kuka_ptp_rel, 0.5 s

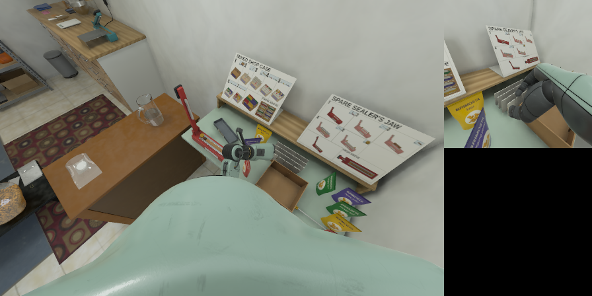R joints 16 -5 122 -49 -83 93, 478 -284 961, 49 -35 -80, -32 -92 21, 16, tips 20 30 148, 21 78 148, 8 52 88, -13 49 78. Torso joints 680. Camera 97 -8 1644, 51 -6 -86, -12 -99 0

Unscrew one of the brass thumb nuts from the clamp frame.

PTP_REL {A1 -12.79, A2 0.32, A3 2.18, A4 2.34, A5 -7.17, A6 -8.24}
GRIP(25.9)
SET_thumb({thumb_x -0.8, thumb_y 1.1, thumb_z -0.5})
SET_index({index_x -1.0, index_y 0.8, index_z -0.6})
SET_middle({middle_x 0.0, middle_y 0.0, middle_z -0.9})
